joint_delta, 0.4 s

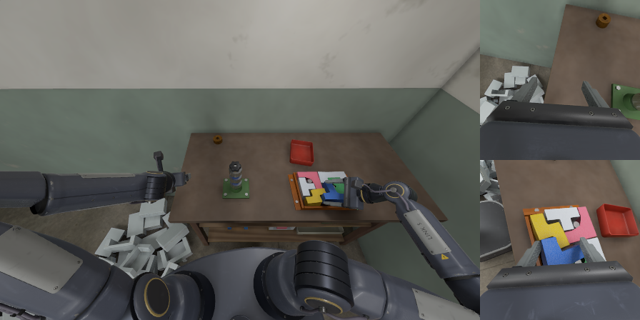R joints 120 73 98 112 125 -62 -91, 324 -430 70, 51 47 -73, 86 -36 36, 79. L joints 19 24 29 131 63 -31 103, 472 178 117, 64 -3 -77, -5 -100 0, 90. Torso joints 512. Camera 46 -14 700, 63 -10 -77, -17 -99 0

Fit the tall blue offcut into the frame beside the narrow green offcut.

R512495497517485522517499 L500500500500499500500500
